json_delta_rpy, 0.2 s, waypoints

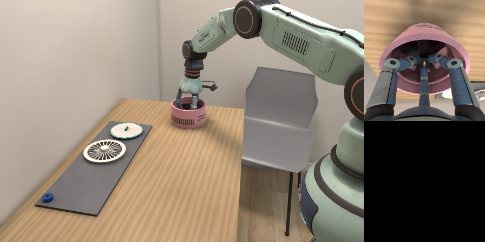R 460 -495 48, 8 2 -100, 47 88 5, 21, tips 0 -18 146, 16 9 146, -16 9 146. Base. Camera 280 630 598, 16 -87 -46, -98 -18 1

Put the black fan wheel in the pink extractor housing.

{"arm": {"position": {"x": 0.0, "y": 0.0, "z": 4.0}, "grip": 0.18, "thumb": {"thumb_x": 0.0, "thumb_y": -3.0, "thumb_z": 0.0}, "index": {"index_x": 3.0, "index_y": 2.0, "index_z": 0.0}, "middle": {"middle_x": -3.0, "middle_y": 2.0, "middle_z": 0.0}}}
